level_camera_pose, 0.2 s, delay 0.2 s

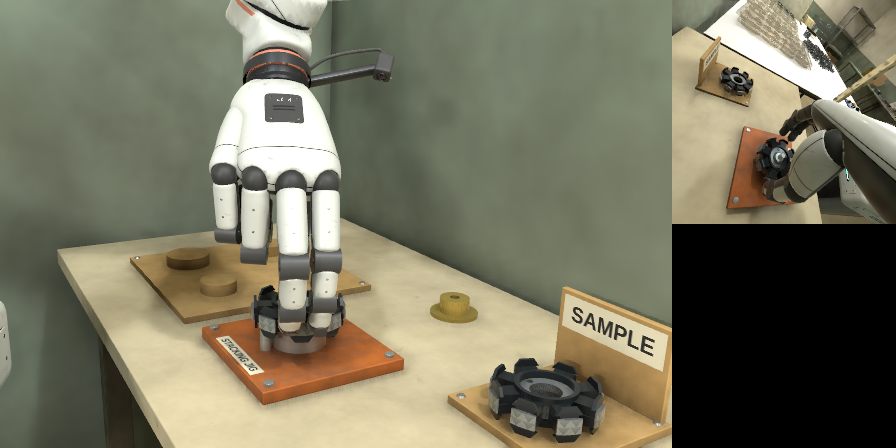R -29 225 607, -3 100 -2, 13 -1 -99, 93, tips 21 9 177, 34 123 178, 9 123 178, -14 57 90, -31 57 80. Camera 290, 1 26 97, 100 -2 0
R493556402497600498513499401093t500500500i500500500m500500500r500500500l500500500

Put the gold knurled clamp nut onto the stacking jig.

R494550403498600498515499401093r500500504l501500504
